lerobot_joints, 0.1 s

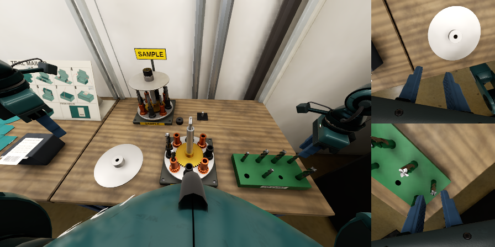R joints 121 86 -123 119 -89 87 -24, 351 -391 121, 0 1 -100, 84 -55 -1, 26. L joints 142 86 -122 124 -76 105 9, 320 371 230, 0 -1 -100, -50 -87 0, 36. Torso joints 408. Base. Camera 110 3 486, 69 3 -72, 4 -100 0
{"right_j1.pos": 121.4, "right_j2.pos": 85.8, "right_j3.pos": -123.4, "right_j4.pos": 119.2, "right_j5.pos": -88.7, "right_j6.pos": 87.2, "right_j7.pos": -24.0, "right_grip.pos": 24, "left_j1.pos": 142.3, "left_j2.pos": 86.2, "left_j3.pos": -121.9, "left_j4.pos": 123.9, "left_j5.pos": -75.6, "left_j6.pos": 104.7, "left_j7.pos": 8.8, "left_grip.pos": 33, "t1.pos": 407.6, "forward.pos": 0.0, "left.pos": 0.0, "turn_left.pos": 0.0}

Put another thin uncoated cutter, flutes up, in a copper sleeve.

{"right_j1.pos": 121.0, "right_j2.pos": 85.7, "right_j3.pos": -123.6, "right_j4.pos": 119.1, "right_j5.pos": -89.2, "right_j6.pos": 86.5, "right_j7.pos": -24.1, "right_grip.pos": 24, "left_j1.pos": 142.3, "left_j2.pos": 86.1, "left_j3.pos": -121.9, "left_j4.pos": 123.9, "left_j5.pos": -75.6, "left_j6.pos": 104.7, "left_j7.pos": 8.8, "left_grip.pos": 33, "t1.pos": 407.6, "forward.pos": 0.0, "left.pos": 0.0, "turn_left.pos": 0.0}
